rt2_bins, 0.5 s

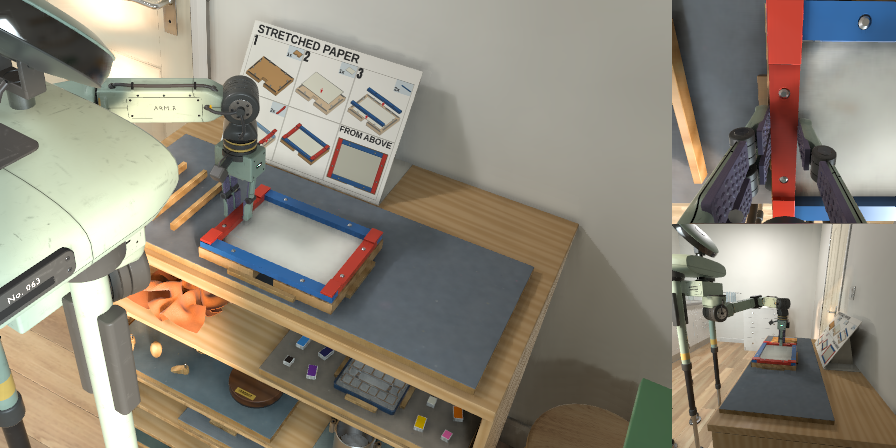R 631 63 65, 0 0 -100, 8 -100 0, 23. Base. Camera -294 -657 981, 69 37 -63, 53 -84 8

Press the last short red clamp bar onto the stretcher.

0 128 128 128 128 128 128 254 128 128 128
